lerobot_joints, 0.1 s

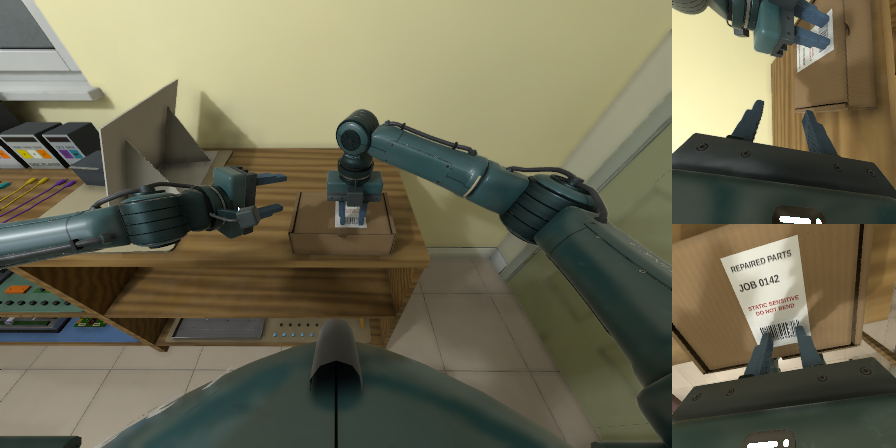R joints 78 16 -75 83 77 -100 65, 496 -38 890, 1 0 -100, -2 -100 0, 33. L joints 81 66 -90 134 24 -37 -25, 475 119 982, 75 -54 -38, -30 22 -93, 55. Torso joints 330. Base. Head 0 45. Camera 109 0 1260, 71 0 -71, 0 -100 0
{"right_j1.pos": 78.4, "right_j2.pos": 15.9, "right_j3.pos": -74.9, "right_j4.pos": 82.7, "right_j5.pos": 76.8, "right_j6.pos": -99.9, "right_j7.pos": 65.3, "right_grip.pos": 30, "left_j1.pos": 80.8, "left_j2.pos": 65.7, "left_j3.pos": -90.3, "left_j4.pos": 134.4, "left_j5.pos": 24.0, "left_j6.pos": -37.3, "left_j7.pos": -25.1, "left_grip.pos": 50, "t1.pos": 329.5, "forward.pos": 0.0, "left.pos": 0.0, "turn_left.pos": 0.0, "pan.pos": 0.0, "tilt.pos": 45.1}

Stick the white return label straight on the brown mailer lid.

{"right_j1.pos": 79.8, "right_j2.pos": 15.9, "right_j3.pos": -73.7, "right_j4.pos": 82.8, "right_j5.pos": 78.2, "right_j6.pos": -101.8, "right_j7.pos": 65.4, "right_grip.pos": 30, "left_j1.pos": 81.0, "left_j2.pos": 65.8, "left_j3.pos": -90.3, "left_j4.pos": 134.6, "left_j5.pos": 24.1, "left_j6.pos": -37.5, "left_j7.pos": -25.2, "left_grip.pos": 50, "t1.pos": 329.0, "forward.pos": 0.0, "left.pos": 0.0, "turn_left.pos": 0.0, "pan.pos": 0.0, "tilt.pos": 45.0}
